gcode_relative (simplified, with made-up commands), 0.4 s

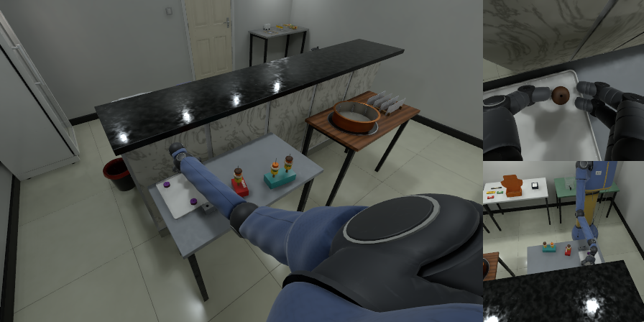R 1038 -390 49, 33 -27 -90, -38 -92 14, 40, tips 0 -32 159, 15 30 160, -15 30 160. Base. Head -38 42. Camera 124 -58 955, 58 -46 -67, -62 -78 0

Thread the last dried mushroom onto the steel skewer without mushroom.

G91 G1 X0.5 Y0.6 Z-3.2 A0.0 B0.0 C0.0 S40.1
